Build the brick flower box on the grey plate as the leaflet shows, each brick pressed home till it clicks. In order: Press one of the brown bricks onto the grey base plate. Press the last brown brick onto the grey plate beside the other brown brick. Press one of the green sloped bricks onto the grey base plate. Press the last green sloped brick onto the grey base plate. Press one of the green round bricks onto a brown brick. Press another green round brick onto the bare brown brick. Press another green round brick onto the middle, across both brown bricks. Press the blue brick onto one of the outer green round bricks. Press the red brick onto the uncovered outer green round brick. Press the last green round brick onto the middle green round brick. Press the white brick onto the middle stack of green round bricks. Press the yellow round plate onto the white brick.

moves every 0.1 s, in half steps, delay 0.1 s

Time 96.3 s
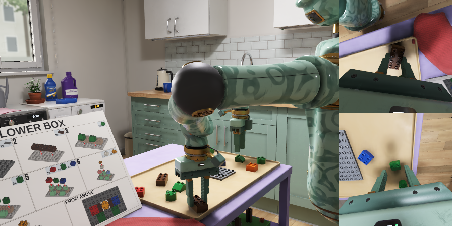C509 R568587559500600500551500586048e628517596 L518592458500600501406500465030e513509391

L529442553500488500500
L528448580500484500500
L524462602500482500500
L515484615500480500500
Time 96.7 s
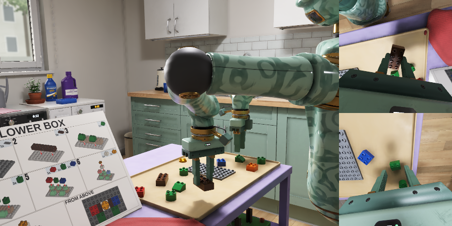C509 R569587559500600500551500586048e628517596 L524582473500600500411500455030e508502407

L508502620500478500500
L504512622502478500500
L504514622502478502500
L504514622502478502500
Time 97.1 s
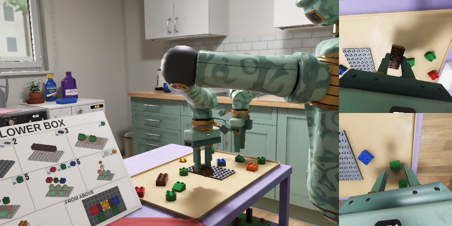C509 R568587559500600500551500586048e628517596 L526583499500600499419500442030e508502433

L504514622502478502500
L504514618504480502500
L503514608502480502500
L501514588502482500500
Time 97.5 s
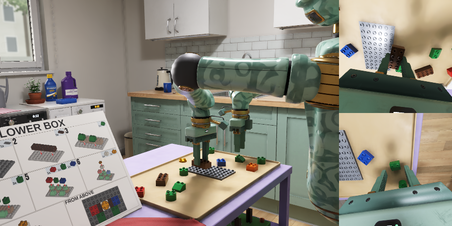C509 R569587559500600500551500586048e628517596 L527586523500600499428499430030e515506456

L501514570502484500500
L499514548502490502500
L499514528502494502500
L497512510
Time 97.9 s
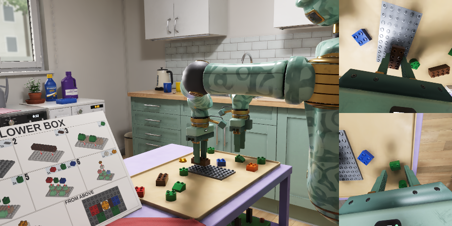C509 R569587559500600500551500586048e628517596 L528589534500600500434500425030e521510465

L498510500
hold
hold
hold
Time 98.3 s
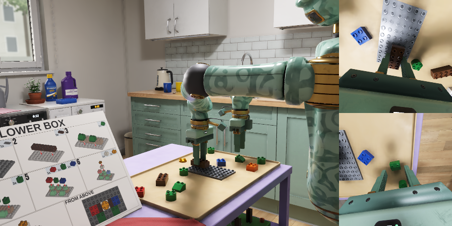C509 R569587559500600500551500586048e628517596 L528590534500600500435500424030e521511466

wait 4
L504500500
L510502499
L512504499
L508504499500502500500
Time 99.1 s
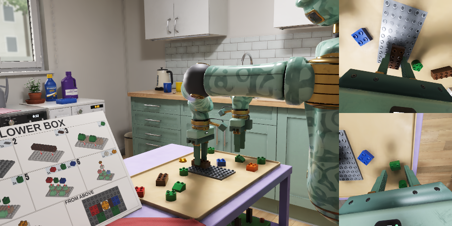C509 R569587559500600500551500586048e628517596 L529591534500600500435500424030e521511466

L504502500
L502502500
L502506500
L502508500
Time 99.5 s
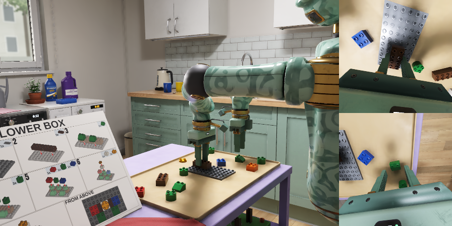C509 R569587559500600500551500586048e628517596 L530592534500600500434500425030e521512466

L502514500
L500520500
L500530500
L500538498
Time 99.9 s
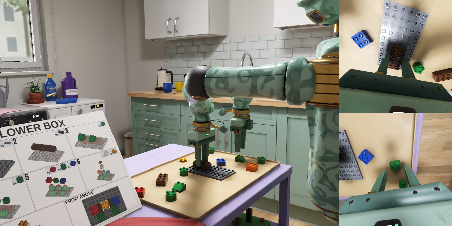C509 R569587558500600500551500586048e628517596 L530592534500600501434501425031e522513466

hold
L502534498
hold
hold
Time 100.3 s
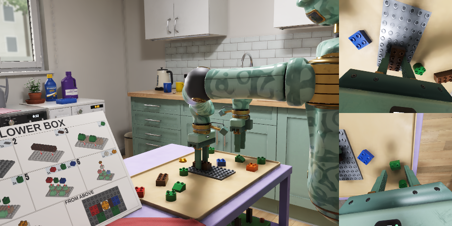C509 R569587558500600500551500586048e628517596 L529594535500600501434501425031e521514466

L502512500
L502502500
L504500500
L504500502
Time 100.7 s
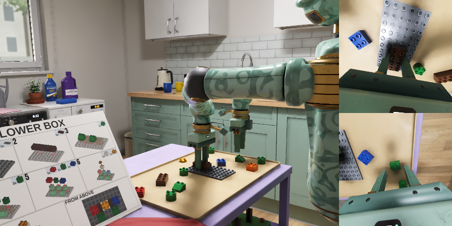C509 R568587559500600500551500586048e628517596 L530594535500600500434500425031e521514466

L502502502
L498500502
L496500500
L496500498
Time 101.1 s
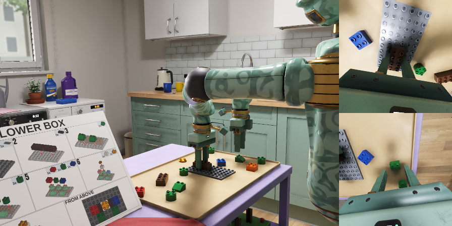C509 R569587559500600500551500586048e628517596 L530594535500600500434500425031e522514467

L498500496
L501500494e498492498
L504500496
L506500497
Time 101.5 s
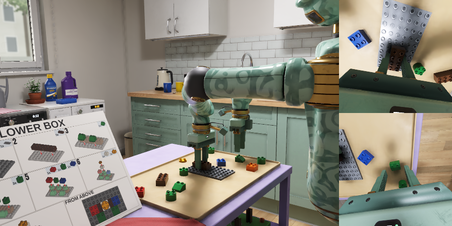C509 R569587559500600500551500586048e628517596 L529594534500600500434500425031e521513466

L506500501
hold
L500500502
L498502500
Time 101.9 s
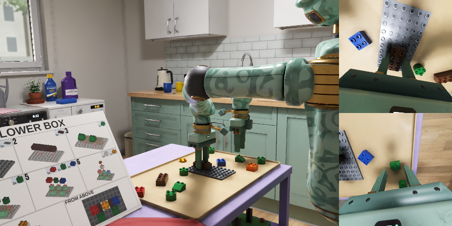C509 R569587559500600500551500586048e628517596 L530594535500600500434500425031e522513467

L498510500
L500518498
L500528498
L498534498
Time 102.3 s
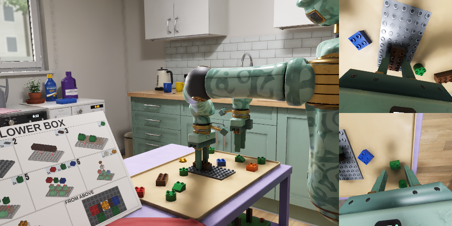C509 R569587558500600500551500586048e628517596 L530595535500600501434501425031e522514467

L498536498
hold
hold
hold
L498522498
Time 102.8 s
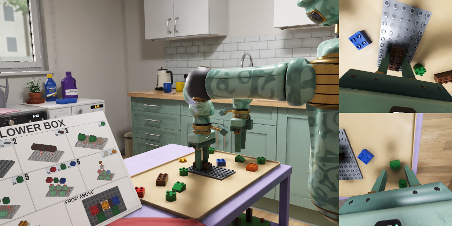C509 R569587558500600500551500586048e628517596 L530595535500600501434501425031e522514467

L498508498
L500502498
L500498498500500500510
L500498500500500502509
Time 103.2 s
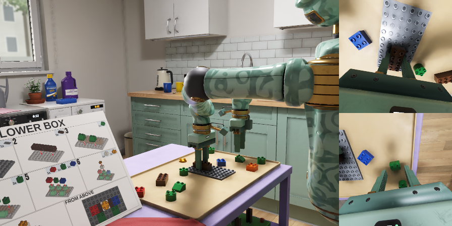C509 R569587559500600500551500586048e628517596 L530594535501600501434501425041e521513466

hold
hold
L500496498
L500484498
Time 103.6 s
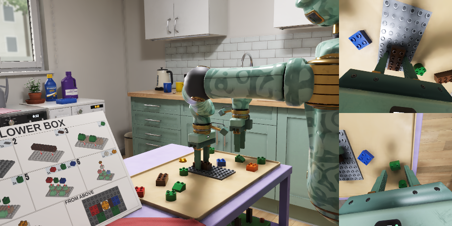C509 R569587559500600500551500586048e628517596 L530594535500600501434500425040e521513466

L500470498
L500466500
L502470500498498500500
L502484500
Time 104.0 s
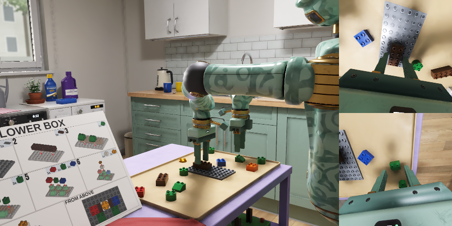C509 R569587559500600500551500586048e628517596 L530588534499600500434500425040e521509466

hold
hold
L500500498500500500469
hold
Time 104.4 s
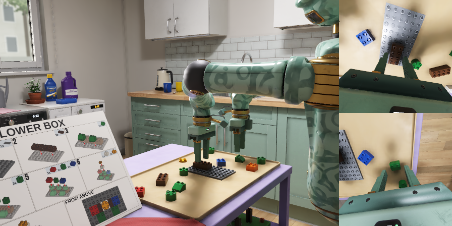C509 R569587559500600500551500586048e628517596 L530588534500600500435500424023e521509466

hold
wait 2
L502504500
L502508500
L500514500
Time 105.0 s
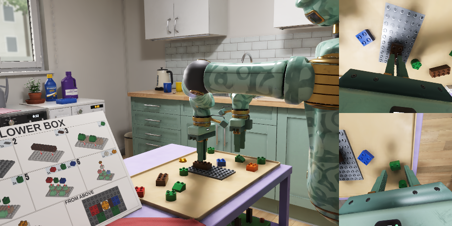C509 R569587559500600500551500586048e628517596 L530588534500600500435500424008e521509466

L500518500
L500524498
L500530498
L500528498
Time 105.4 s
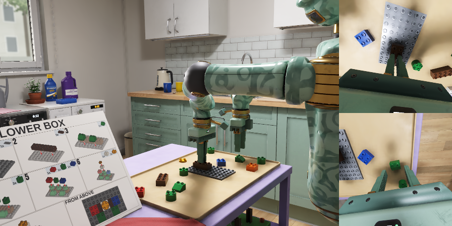C509 R569587558500600500551500586048e628517596 L530590535499600500435500424007e521511466

hold
hold
L500510498
L500494498
L500486498
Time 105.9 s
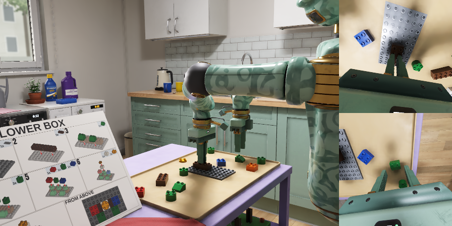C509 R569587559500600500551500586048e628517596 L530590535500600500435500424008e521510466

L502482500500500500540
hold
L500496500
hold
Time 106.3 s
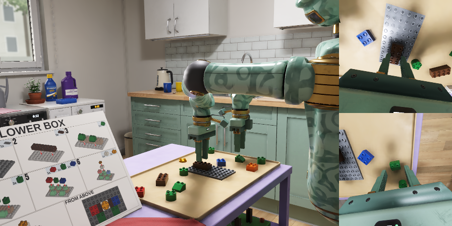C509 R569587559500600500551500586048e628517596 L530587535500600500435500424048e521509466

L498496498
L493484493500506500500
L482474486500514500500
L459476468500532500500
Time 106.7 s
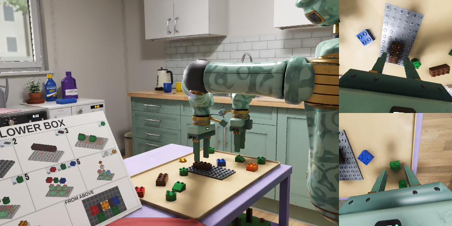C509 R569587559500600500551500586048e628517596 L528585534500600500433500426048e520508464

L435488450500548500500
L415500434500558500500e463510431
L402508425498562500500
L402508425498562500500
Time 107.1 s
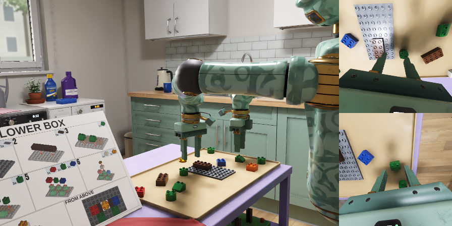C509 R568587559500600500551500586048e628517596 L514584523500600501411500454048e513509450

L408512429498562500500
L426512439498560500500
L443514449498558500500
L462512464500544500500
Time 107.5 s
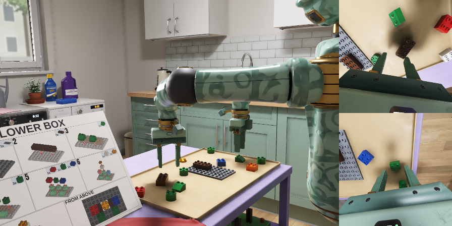C509 R568587559500600500551500586048e628517596 L496586510500600500400500496048e509515439

L478510476500528500500
L491506489
hold
L502498500500500500500
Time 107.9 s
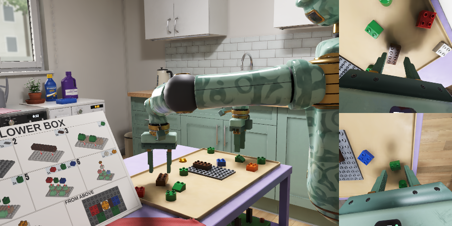C509 R569587559500600500551500586048e628517596 L491588505500600500401500513048e508517436

hold
L502500500
L506514503
L511526505500502500500
L509530505
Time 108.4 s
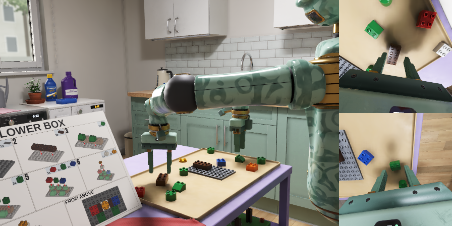C509 R569587559500600500551500586048e628517596 L492590506500600500401500514048e509518437

L504524502
L502516500
L502508500500500500460
L502502500500500500460
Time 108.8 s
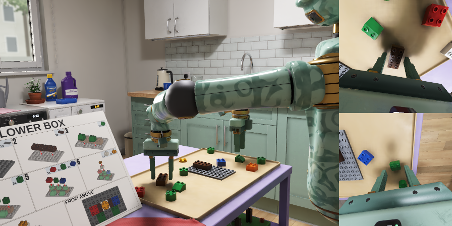C509 R568587559500600500551500586048e628517596 L493594506500600500401500514048e509520438

L502500500500500500460
L500498500500500500490
L500496500500502500490
L504482504500506500490
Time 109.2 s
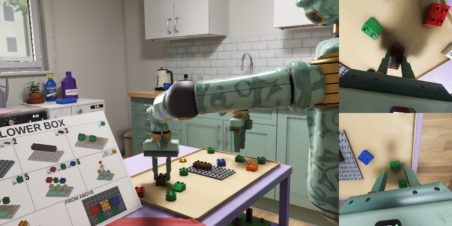C509 R569587559500600500551500586048e628517596 L493594507500600500401500515030e509520438

L511466509500516500500
L522444516500538500500
L538432522500560500500
L565438530500580500500
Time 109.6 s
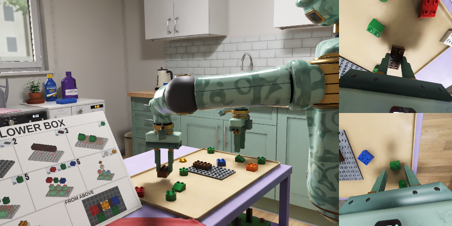C509 R568587559500600500551500586048e628517596 L497584510500600500408500539030e509516438

L590450535498594500500e504478524
L606468536498600500500e507488531
L610480533498602498500
L614490531498602498500
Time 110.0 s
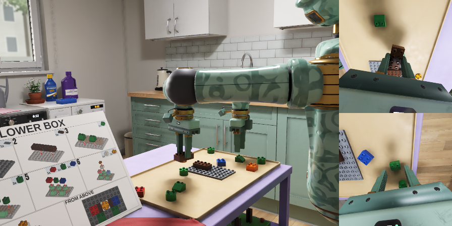C509 R569587559500600500551500586048e628517596 L518577516499600500455500589030e510513444

L614494531500602498500
L603512528500602498500
L587534526500600498500
L558552516500592500500
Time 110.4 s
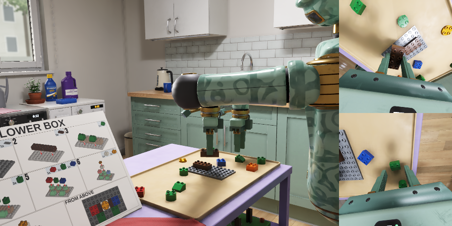C509 R569587559500600500551500586048e628517596 L539579522500600500527500596030e514520453

L529556507500578500500
L510546501500554500500
L502532498500532500500
L500520498500514500500
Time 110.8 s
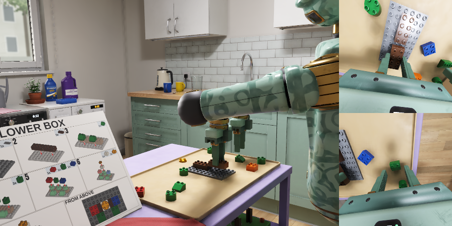C509 R568587559500600500551500586048e628517596 L543589523500600500564500577030e517529455

L500514500
hold
hold
hold
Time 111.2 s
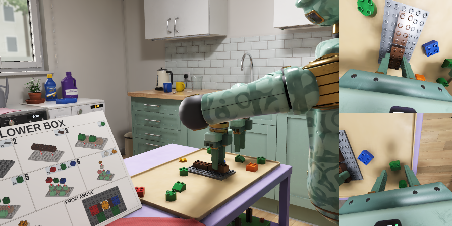C509 R569587559500600500551500586048e628517596 L543591523500600500566500576030e517531455

L498500500502500500500
L494500503
L494502503502500500500
hold
L500506500
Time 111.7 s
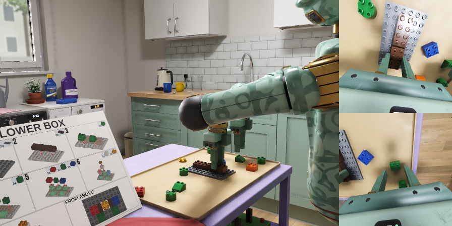C509 R569587559500600500551500586048e628517596 L542591524500600501566499575030e517531454

L500508500
L500514500
L500520498
L500530498
